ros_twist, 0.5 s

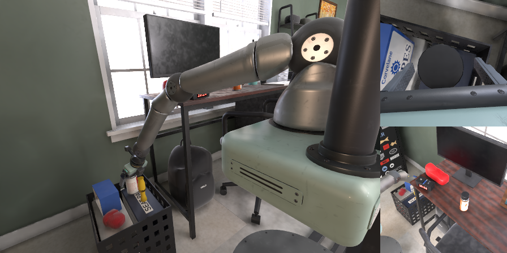R 721 257 365, 48 18 -86, 36 -93 0, 110. Base. Camera -128 449 872, 79 -54 -29, -58 -81 -6

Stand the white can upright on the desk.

twist: {linear: {x: 0.001, y: -0.001, z: 0.000}, angular: {x: 0.00, y: 0.00, z: 0.00}}
gripper: {position: 0.034}
cmd_vel: {linear: {x: 0.000, y: 0.000}, angular: {z: 0.000}}
